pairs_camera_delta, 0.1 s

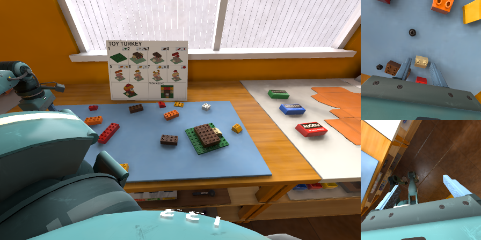R 454 100 62, 0 75 66, 79 40 -46, 110. L -525 3 569, 0 75 66, 23 64 -73, 48. Base. Head 38 41. Camera 417, 0 -75 -66

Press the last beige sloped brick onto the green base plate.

R: position x=+0 y=+0 z=+0 | L: position x=+0 y=+7 z=+5 rotation rx=+0.0 ry=+0.0 rz=-0.1 | base forward=+0 left=+0 turn_left=+0.0 | head pan=-0.1 tilt=+0.0
